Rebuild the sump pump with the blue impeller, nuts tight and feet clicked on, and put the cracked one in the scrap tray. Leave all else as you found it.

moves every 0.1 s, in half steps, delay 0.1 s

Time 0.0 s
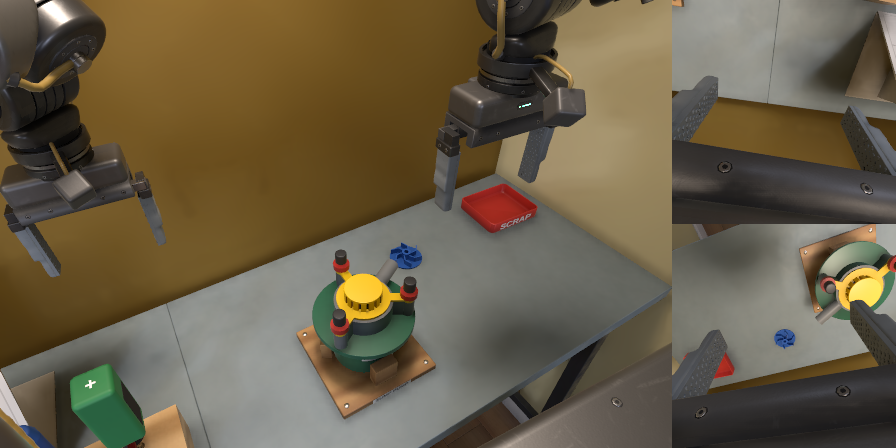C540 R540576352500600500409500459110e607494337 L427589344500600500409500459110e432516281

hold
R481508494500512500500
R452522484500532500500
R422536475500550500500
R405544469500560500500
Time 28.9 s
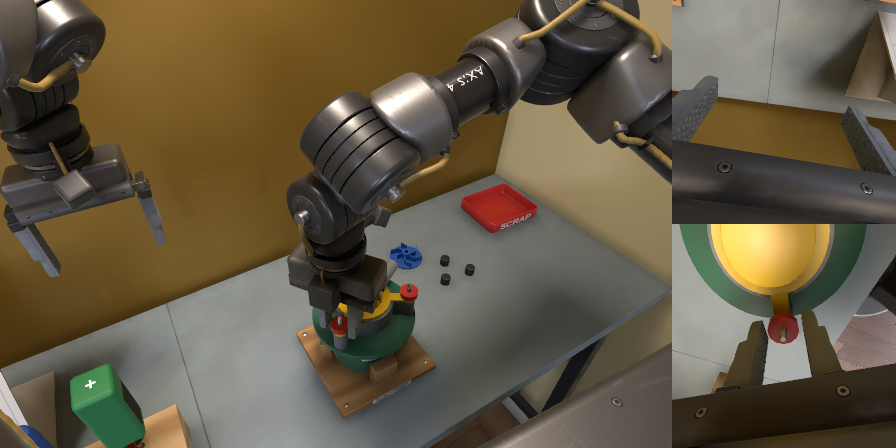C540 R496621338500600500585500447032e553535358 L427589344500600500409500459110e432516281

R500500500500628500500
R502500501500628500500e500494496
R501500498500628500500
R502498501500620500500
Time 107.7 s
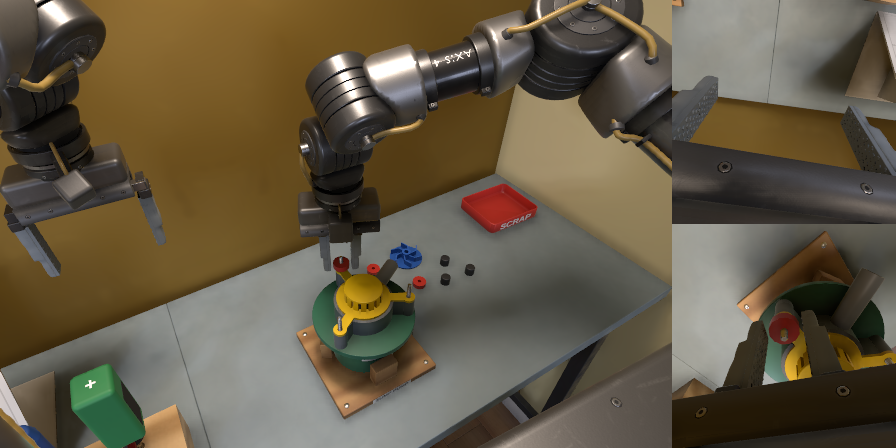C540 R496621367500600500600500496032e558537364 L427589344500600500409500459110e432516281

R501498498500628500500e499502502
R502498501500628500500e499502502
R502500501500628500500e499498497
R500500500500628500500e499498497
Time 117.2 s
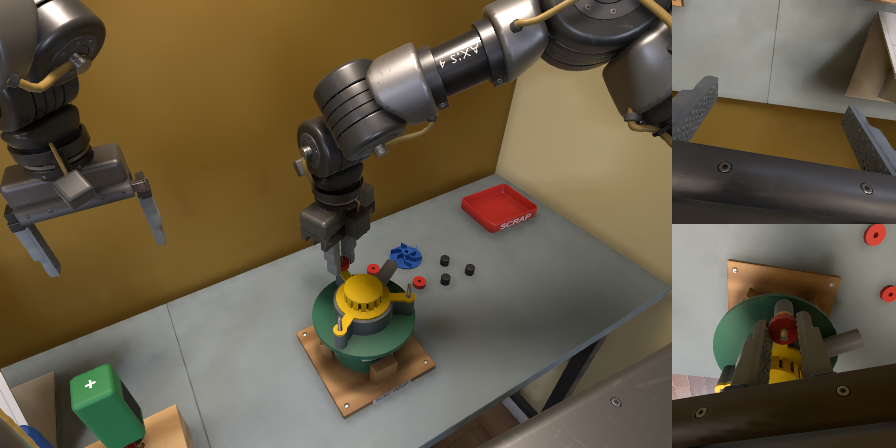C540 R497621367500600500556500583023e557527356 L427589344500600500409500459110e432516281

R500498500500372500500e502500501
R500498500500372500500e501502503
R500498500500370500500
R500498500500372500500e501496498
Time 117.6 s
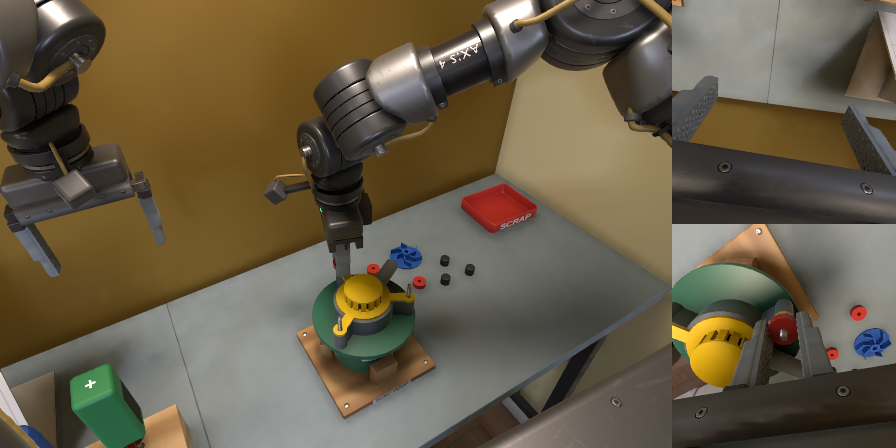C540 R497621367500600500472500596023e557527356 L427589344500600500409500459110e432516281

R500498500500372500500e503502504
R500498500500372500500e504502505
R500498500500372500500
R500498500500380500500
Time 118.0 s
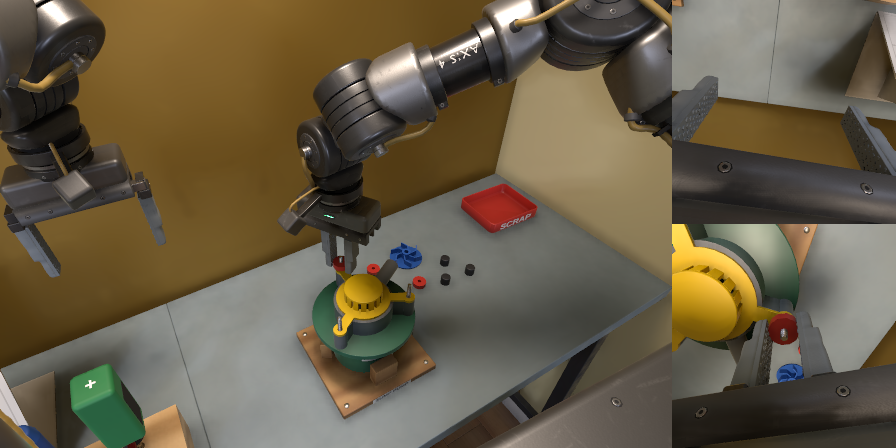C540 R497621367500600500409500541023e557527356 L427589344500600500409500459110e432517281

R500498500500420500500
R500498500500466500500e501498498
hold
hold
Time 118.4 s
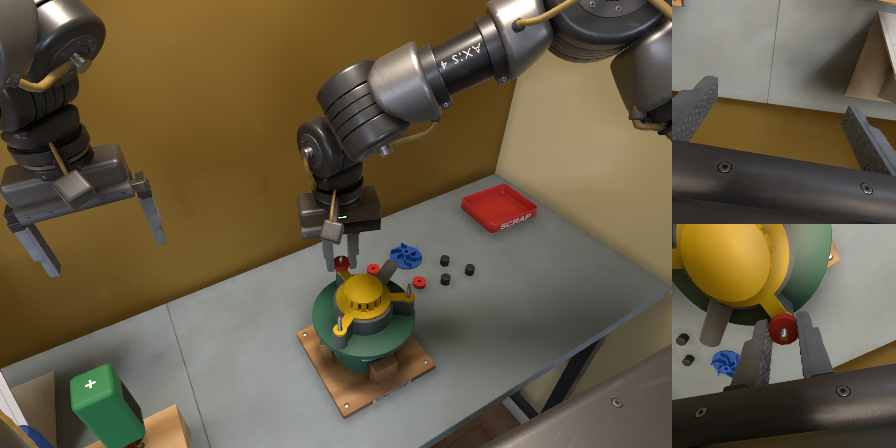C540 R497621367500600500401500485023e557525353 L427589344500600500409500459110e432516281

hold
R500498500500548500510
R500498500500596500508
R500498500500626500500
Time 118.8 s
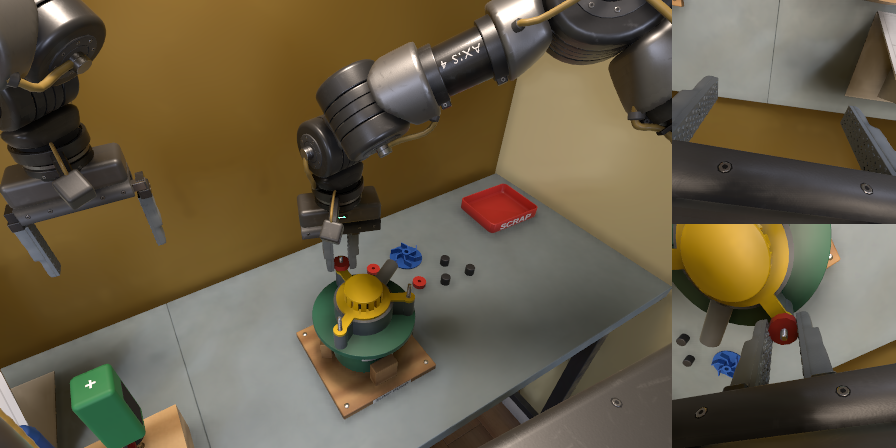C540 R497621367500600500400500493023e557526354 L427589344500600500409500459110e432517281

R500498500500628500500
R501502498500628500500
R501500498500628500500
R500502500500628500500
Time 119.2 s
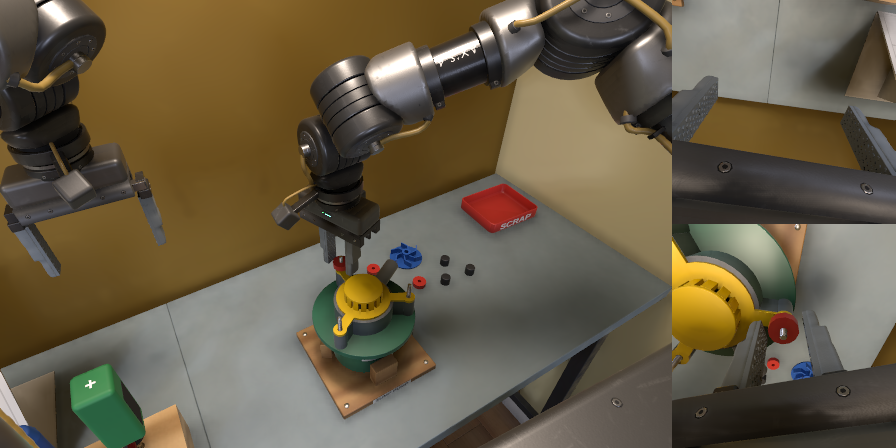C540 R496621367500600500430500571033e558531360 L427589344500600500409500459110e432516281

R502500501500626500500
R502500501500628500500
R500500500500628500500e501512510
R501502498500628500500e499502502
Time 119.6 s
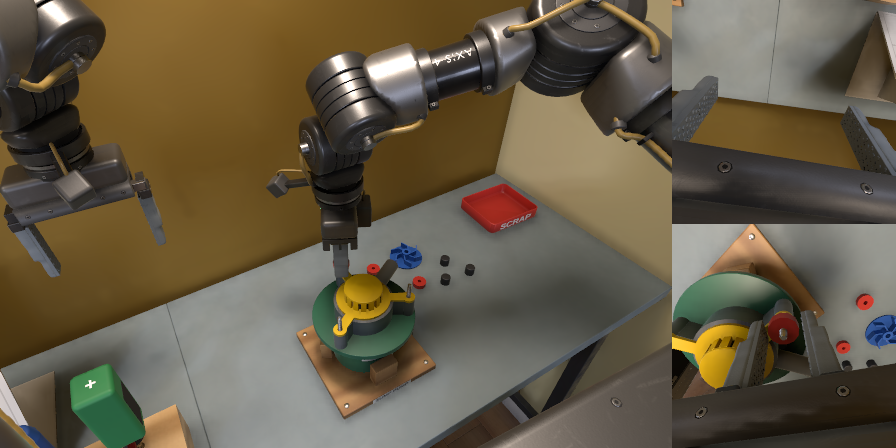C540 R497621367500600500509500600031e558536364 L427589344500600500409500459110e432517281

R501498498500626500500e499496497
R501498498500626500500e500500500
R500498500500628500500e500502500
R500500500500630500500e498500499
